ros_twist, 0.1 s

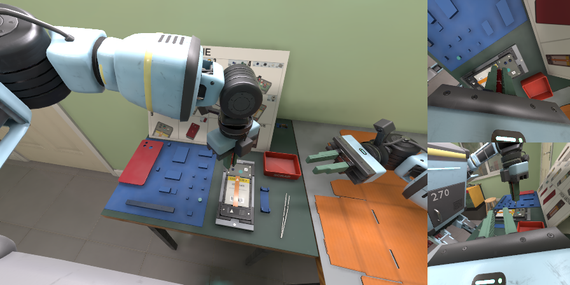R 477 -191 111, -32 95 0, 95 32 0, 20. L 480 8 73, -1 0 -100, 69 -72 0, 10. Base. Head 9 49. Camera 223 12 439, 65 10 -75, 15 -99 0

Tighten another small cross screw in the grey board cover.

right_twist: {linear: {x: 0.000, y: 0.000, z: 0.000}, angular: {x: 0.00, y: 0.00, z: 0.00}}
right_gripper: {position: 0.020}
left_twist: {linear: {x: 0.004, y: 0.003, z: 0.008}, angular: {x: -0.01, y: -0.01, z: 0.05}}
left_gripper: {position: 0.000}
cmd_vel: {linear: {x: 0.000, y: 0.000}, angular: {z: 0.00}}
head: {pan: 0.00, tilt: 0.00}
